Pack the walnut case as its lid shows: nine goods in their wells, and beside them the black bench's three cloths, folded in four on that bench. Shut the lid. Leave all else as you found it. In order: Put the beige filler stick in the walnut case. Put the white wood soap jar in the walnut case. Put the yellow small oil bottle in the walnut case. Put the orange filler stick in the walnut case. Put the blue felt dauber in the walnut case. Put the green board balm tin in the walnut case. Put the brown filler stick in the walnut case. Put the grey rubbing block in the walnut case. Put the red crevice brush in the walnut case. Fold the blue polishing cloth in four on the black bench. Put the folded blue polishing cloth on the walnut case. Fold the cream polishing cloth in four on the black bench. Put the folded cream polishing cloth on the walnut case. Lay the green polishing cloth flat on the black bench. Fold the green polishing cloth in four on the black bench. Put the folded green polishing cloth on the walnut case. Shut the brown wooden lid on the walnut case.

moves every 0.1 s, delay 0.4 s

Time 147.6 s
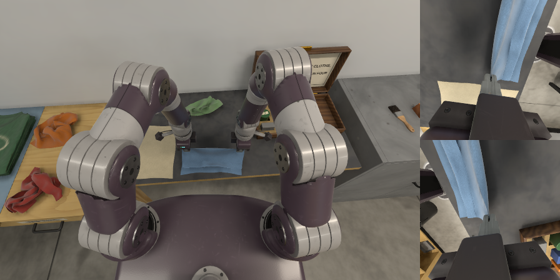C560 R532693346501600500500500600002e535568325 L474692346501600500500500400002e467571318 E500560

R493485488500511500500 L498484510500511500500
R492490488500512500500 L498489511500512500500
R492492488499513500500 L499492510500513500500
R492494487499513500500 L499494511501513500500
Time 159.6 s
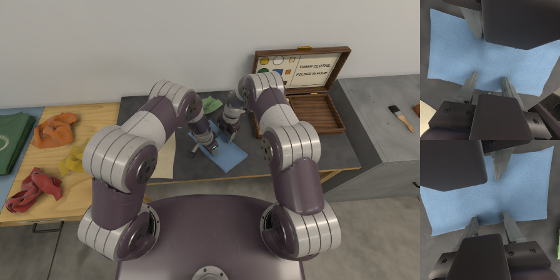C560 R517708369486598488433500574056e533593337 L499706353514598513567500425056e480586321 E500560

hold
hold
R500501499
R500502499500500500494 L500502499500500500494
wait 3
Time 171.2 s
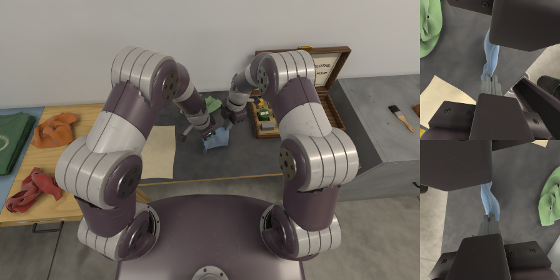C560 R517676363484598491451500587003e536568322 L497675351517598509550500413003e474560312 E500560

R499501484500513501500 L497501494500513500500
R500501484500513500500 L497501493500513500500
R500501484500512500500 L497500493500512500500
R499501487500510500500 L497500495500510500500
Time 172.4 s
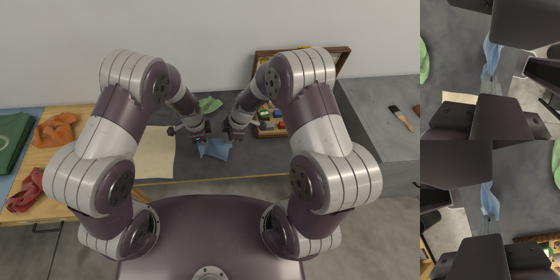C560 R517676347482598499492500600003e536559312 L494675345519598501508500400003e470559310 E500560

hold
hold
hold
hold
hold
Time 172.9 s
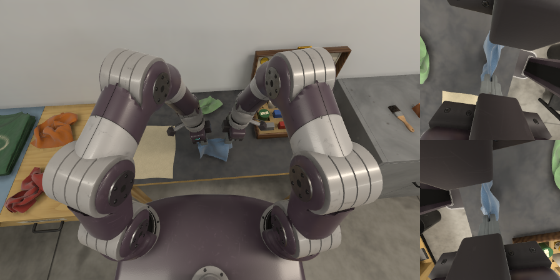C560 R517676347482598499492500600003e536559312 L494675345519598501508500400003e470559310 E500560

R500505501 L499506501
R500512503 L499512503
R500514506 L499514505
R500513507 L499513507
R499513510 L498513510
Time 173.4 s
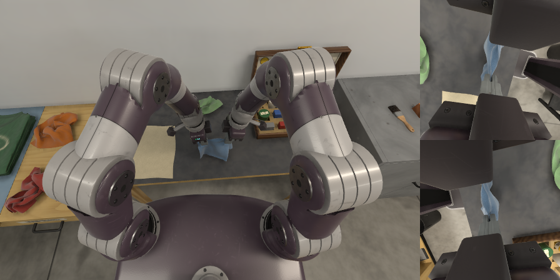C560 R517676348482598499492500600003e536559312 L494675345519598501508500400003e470559310 E500560

R499512512 L498513512
R499511514 L498512514
R499511516 L498511516
R499511517 L499511517
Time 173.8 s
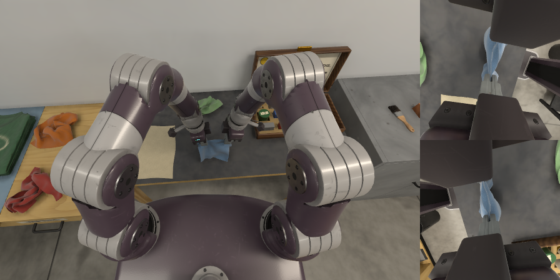C560 R517683350482598498492500600003e536564316 L493682348519598501508499400003e471564314 E500560

R499512517 L499512517
R499512517 L498512516
R499512517 L498512517
R499512517 L498512517
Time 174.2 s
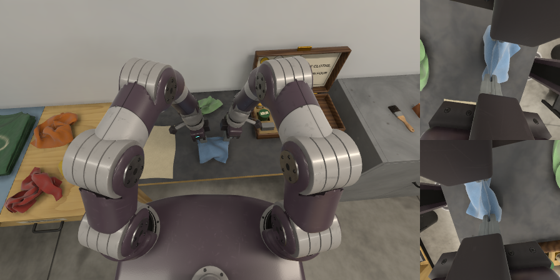C560 R517689358482598498492500600003e535572323 L493688356519598501508499400003e471572321 E500560

R498513518 L498513517
R498513517 L498513517
R499512517 L498512517
R499511517 L498512517
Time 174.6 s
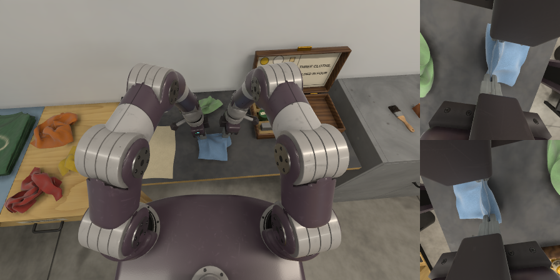C560 R516695366482598498492500600003e535580328 L492694364519598501508499400003e471579326 E500560

R499511517 L499511517
R499509515 L499509514
R499508513 L498507513
R499506512 L498506511
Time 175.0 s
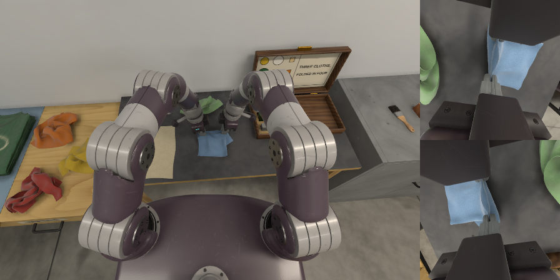C560 R516701374481598498492500600003e534588332 L491700371519598501508499400003e470587330 E500560

R499505510 L498506510
R500503505 L499503506
hold
hold
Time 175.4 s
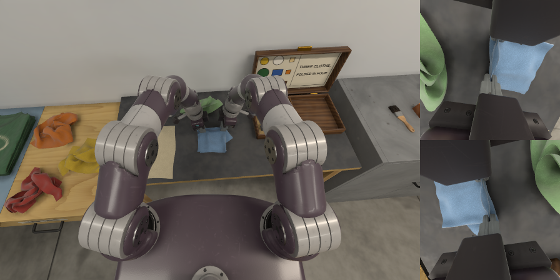C560 R515705379481598498492500600003e534594334 L491703377520598501508499400003e470593332 E500560

hold
R500499502500500499515 L500500501501500501515
R499498505500500499533 L499499504500500501533
R499497506500500500500 L499497506500500500500
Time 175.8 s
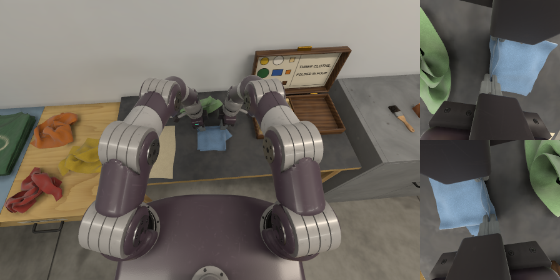C560 R515706382481598499492500600003e534597335 L491705380520598501508499400003e469596334 E500560

R499494506500500500503 L499494507500500500506
R500488504 L500488504500500500500
R500483502 L500483501
R500480499 L500479499
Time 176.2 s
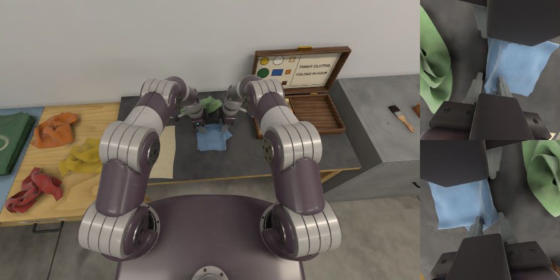C560 R515705383482598499492500600036e534598336 L490705381519598501508500400036e469596334 E500560

R500480497 L500480498
R500487497 L500487498
hold
L500499499
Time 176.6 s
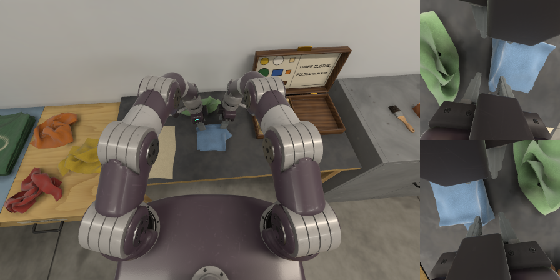C560 R515700385482598499492500600039e534596335 L490699383519598501508500400040e469594334 E500560

R500499500
R500499498500500500503 L500499497500500500503
R501500490500501499500 L499500491500501501500
R501501482500502497494 L499501484500502503492
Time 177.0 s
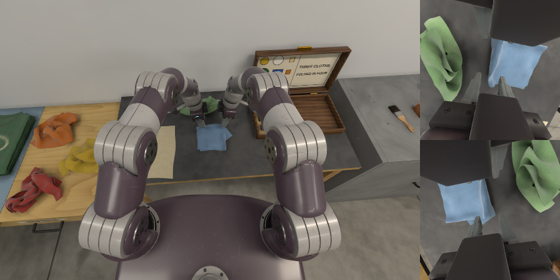C560 R515696385482598499492500600039e534591335 L490695383519598501508500400040e469590333 E500560

R502501475501504495500 L498502477500503505500
R503503469501504494496 L497503473500504506489
R503505466500504493500 L498505470500505507500
R503507466500504494500 L498507470500505507487
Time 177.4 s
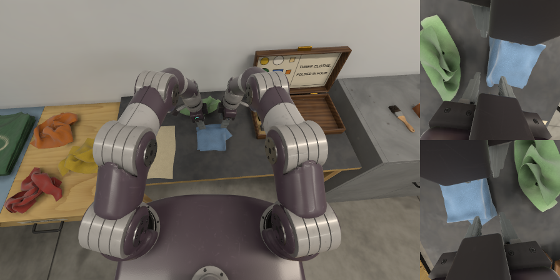C560 R515696382483599499493500600042e534591334 L490696380518598501507500400043e469589332 E500560

R502510468500503495500 L498510471500503505500
R501513471499502496497 L499512473500502504500
R500512476499502497500 L499512478499502503500
R500509483500502498500 L499509484499501502500
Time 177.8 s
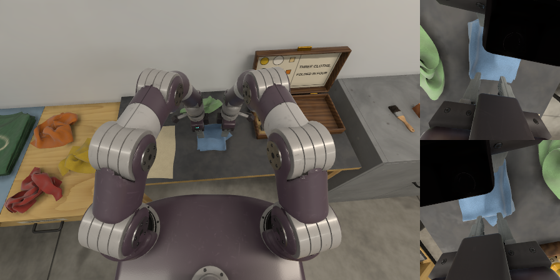C560 R516699368493600501500499600031e530583329 L489698367508600500500500400030e473584328 E500560

R500504491 L500505491
R500501496 L500501496500500500503
hold
L500499499500500500497
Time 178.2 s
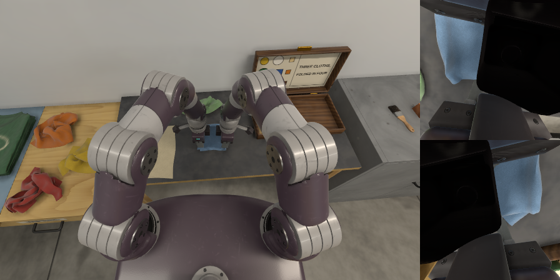C560 R517703358497600500502500600028e528583327 L489703359503600500498500400030e475584327 E500560

hold
hold
hold
hold
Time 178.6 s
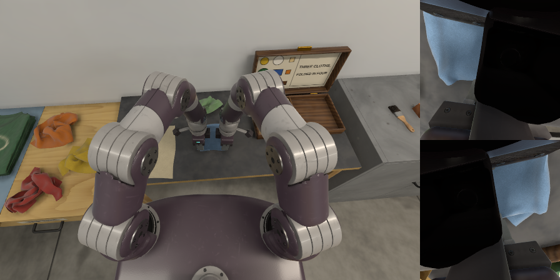C560 R517704357498600501503499600028e527583326 L489703357503600500498500400033e476584326 E500560

hold
R501499500
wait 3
R500503499500502499500 L500503501500502500500
R500507499500503499500 L500507502500504501500
R500508499 L500507502
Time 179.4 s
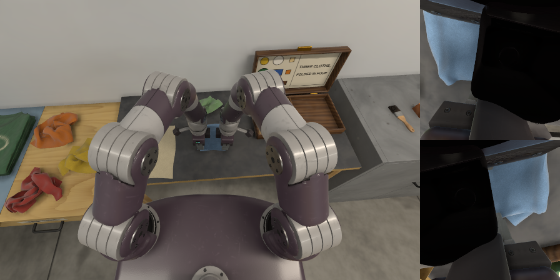C560 R517704357498600501503499600028e528583327 L489703357503600500498500400028e476584326 E500560

R500506498500501500500 L500505501
R500504499 L500504499501500500500
R500503499 L500504498
R500503499
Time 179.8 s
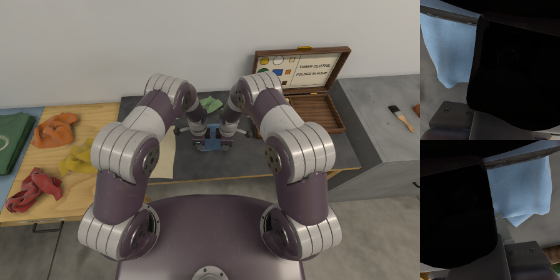C560 R517706357499600500505500600028e527585327 L489706358502600499494499400028e477586327 E500560

hold
hold
hold
R500503499500500499495 L500502499500500500495
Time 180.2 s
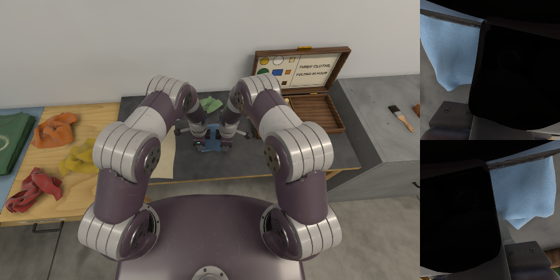C560 R517708358498600501506499600028e527587328 L489707359502600500494500400028e477588328 E500560

hold
R500502499
R500502498499500500500
R500502498499500500496 L499502499500500500496
hold
